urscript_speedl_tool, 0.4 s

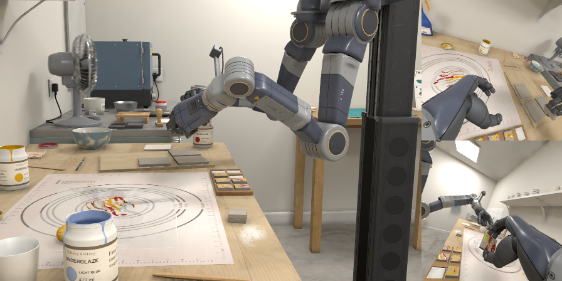R -24 173 1417, 14 62 -77, -24 -73 -64, 33, tips 15 22 124, 24 71 125, 7 71 125, -10 43 56, -22 42 51. L -50 168 1199, 1 56 83, 97 -20 12, 50, tips 15 -14 125, 24 -79 126, 6 -79 126, -10 -40 66, -21 -39 59. Base. Camera 1206, 0 17 99, 100 0 0

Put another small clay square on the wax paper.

speedl(in_tool([0.018, -0.042, 0.063, 0.66, -0.16, -0.18]), a=5) # right
rq_move(205) # right
set_thumb([0.000, 0.000, 0.000]) # right
set_index([0.000, 0.000, 0.000]) # right
set_middle([0.000, 0.000, 0.000]) # right
set_ring([0.000, 0.000, 0.000]) # right
set_little([0.000, 0.000, 0.000]) # right
speedl(in_tool([-0.147, -0.014, -0.096, 0.16, -0.62, 0.27]), a=5) # left
rq_move(121) # left
set_thumb([0.000, 0.000, 0.000]) # left
set_index([0.000, 0.000, 0.000]) # left
set_middle([0.000, 0.000, 0.000]) # left
set_ring([0.000, 0.000, 0.000]) # left
set_little([0.000, 0.000, 0.000]) # left
set_base([0.000, 0.000, 0.000])
